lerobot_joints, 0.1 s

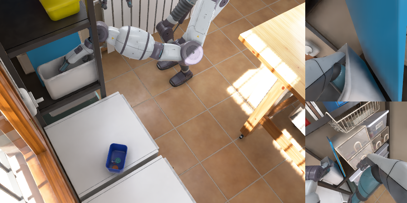R joints 143 27 -114 141 -136 80 14, 579 76 358, 43 68 -59, 68 -68 -29, 119, tips 21 -14 152, 30 130 154, 6 130 155. L joints 81 37 -46 92 27 -74 36, 909 245 208, 17 13 -98, -99 1 -17, 119, tips 21 16 151, 31 -140 149, 6 -145 152. Torso joints 424. Camera 1125 1144 1445, -31 -39 -86, -84 54 6
{"right_j1.pos": 142.6, "right_j2.pos": 26.8, "right_j3.pos": -113.8, "right_j4.pos": 140.6, "right_j5.pos": -135.6, "right_j6.pos": 80.4, "right_j7.pos": 14.2, "right_grip.pos": 100, "right_thumb_x.pos": 21.3, "right_thumb_y.pos": -13.5, "right_thumb_z.pos": 151.9, "right_index_x.pos": 30.0, "right_index_y.pos": 129.6, "right_index_z.pos": 153.6, "right_middle_x.pos": 5.7, "right_middle_y.pos": 130.2, "right_middle_z.pos": 154.5, "left_j1.pos": 80.7, "left_j2.pos": 37.3, "left_j3.pos": -46.1, "left_j4.pos": 92.1, "left_j5.pos": 26.7, "left_j6.pos": -73.6, "left_j7.pos": 35.8, "left_grip.pos": 100, "left_thumb_x.pos": 21.5, "left_thumb_y.pos": 16.2, "left_thumb_z.pos": 151.0, "left_index_x.pos": 31.5, "left_index_y.pos": -140.3, "left_index_z.pos": 149.2, "left_middle_x.pos": 5.8, "left_middle_y.pos": -145.5, "left_middle_z.pos": 152.3, "t1.pos": 424.1}

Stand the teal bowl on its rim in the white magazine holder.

{"right_j1.pos": 142.6, "right_j2.pos": 26.8, "right_j3.pos": -113.8, "right_j4.pos": 140.6, "right_j5.pos": -135.6, "right_j6.pos": 80.4, "right_j7.pos": 14.2, "right_grip.pos": 100, "right_thumb_x.pos": 21.2, "right_thumb_y.pos": -13.5, "right_thumb_z.pos": 151.9, "right_index_x.pos": 30.0, "right_index_y.pos": 129.5, "right_index_z.pos": 153.6, "right_middle_x.pos": 5.7, "right_middle_y.pos": 130.2, "right_middle_z.pos": 154.5, "left_j1.pos": 82.5, "left_j2.pos": 37.8, "left_j3.pos": -46.1, "left_j4.pos": 94.1, "left_j5.pos": 26.0, "left_j6.pos": -75.5, "left_j7.pos": 35.3, "left_grip.pos": 100, "left_thumb_x.pos": 21.7, "left_thumb_y.pos": 16.7, "left_thumb_z.pos": 150.8, "left_index_x.pos": 31.7, "left_index_y.pos": -142.8, "left_index_z.pos": 147.9, "left_middle_x.pos": 5.9, "left_middle_y.pos": -144.7, "left_middle_z.pos": 152.2, "t1.pos": 424.1}
